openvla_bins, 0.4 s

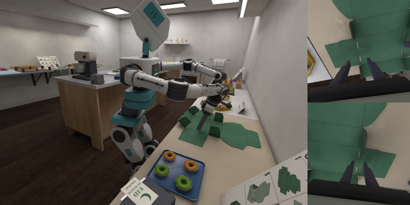R 288 150 871, -26 85 45, -49 28 -82, 34. L 384 46 1055, -26 86 45, -52 27 -81, 64. Base. Camera 1290, 4 -94 -34

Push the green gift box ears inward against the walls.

180 129 98 107 140 94 68 122 102 124 100 212 141 188 128 128 128
